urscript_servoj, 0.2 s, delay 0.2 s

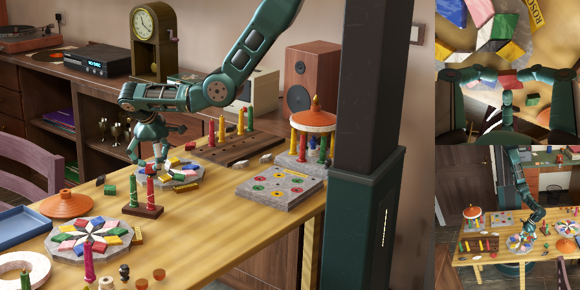R joints -13 26 60 -38 -97 -75, 505 30 893, 0 0 -100, 5 100 0, 36, tips 0 -27 136, 22 13 136, -22 13 136. Torso joints 834. Base. Camera -544 1320 1615, 50 -78 -37, -84 -54 0
servoj([-0.2295, 0.4554, 1.0465, -0.6695, -1.6971, -1.3064])
rq_move(194)
set_thumb([0.000, -0.027, 0.136])
set_index([0.022, 0.013, 0.136])
set_middle([-0.022, 0.013, 0.136])
set_torso([0.834])
set_base([0.000, 0.000, 0.0000])

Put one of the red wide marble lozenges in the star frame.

servoj([-0.1955, 0.5002, 0.9270, -0.6516, -1.6913, -1.1961])
rq_move(219)
set_thumb([0.000, -0.022, 0.134])
set_index([0.016, 0.009, 0.133])
set_middle([-0.016, 0.009, 0.133])
set_base([0.000, 0.000, -0.0003])
